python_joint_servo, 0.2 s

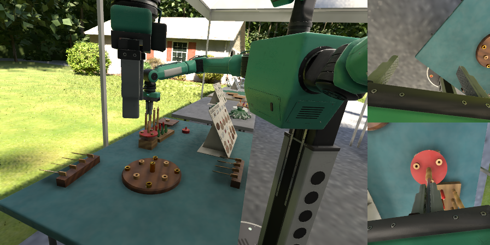R joints 85 66 -97 99 86 -78 -31, 569 -427 217, 0 0 -100, 90 -43 0, 7. L joints 114 58 -101 96 103 -97 38, 588 369 450, 0 0 -100, 0 -100 0, 110. Torso joints 700. Base. Camera 564 685 515, -17 -94 -30, -98 15 8
right.servo_j([1.476, 1.154, -1.689, 1.722, 1.497, -1.368, -0.544])
right.gripper.move(0.007)
left.servo_j([1.982, 1.008, -1.769, 1.675, 1.801, -1.698, 0.660])
left.gripper.move(0.110)
torso.move(0.700)
base.move(0.000, 0.000, 0.000)

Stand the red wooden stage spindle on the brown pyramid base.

right.servo_j([1.512, 1.162, -1.669, 1.735, 1.519, -1.419, -0.544])
right.gripper.move(0.000)
left.servo_j([1.978, 1.010, -1.771, 1.677, 1.799, -1.693, 0.660])
torso.move(0.703)
